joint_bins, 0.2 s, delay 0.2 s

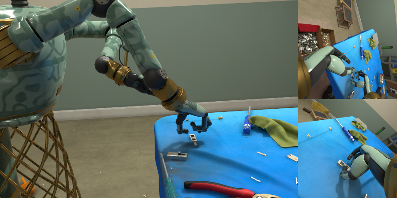R joints 118 -14 -9 94 -44 21 63, 490 -118 16, 0 17 -99, 100 2 0, 13, tips 14 21 90, 14 57 91, 5 36 62. L joints 86 35 60 133 -3 72 56, 418 21 106, 64 -77 0, -51 -43 74, 8, tips 13 -25 104, 13 -53 105, 5 -36 62. Torso joints 594. Camera 353 -910 381, 3 95 -31, 100 -5 -5

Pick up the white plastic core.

123 127 126 125 130 130 128 39 128 128 128 128 128 128 128 128 128 127 128 128 127 127 128 128 24 128 128 128 128 128 128 128 128 128 129
